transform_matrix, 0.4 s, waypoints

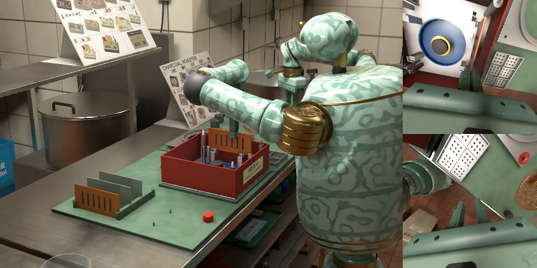R 381 -297 1036, 0 -1 -100, 87 -49 0, 25. L 460 -49 993, 0 0 -100, 13 -99 0, 2. Base. Camera -457 1361 1567, 57 -76 -32, -80 -60 -1
right matrix: 0.493 0.870 -0.004 0.381 0.870 -0.493 -0.007 -0.297 -0.009 0.000 -1.000 1.036; gripper: 0.025
left matrix: 0.991 0.132 0.000 0.460 0.132 -0.991 -0.002 -0.049 -0.001 0.002 -1.000 0.993; gripper: 0.002
base: 0.000 0.000 0.000

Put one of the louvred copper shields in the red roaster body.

right matrix: 0.493 0.870 -0.004 0.380 0.870 -0.493 -0.008 -0.297 -0.008 0.001 -1.000 1.037
left matrix: 0.991 0.130 -0.004 0.460 0.130 -0.991 -0.001 -0.050 -0.004 0.000 -1.000 0.969; gripper: 0.000
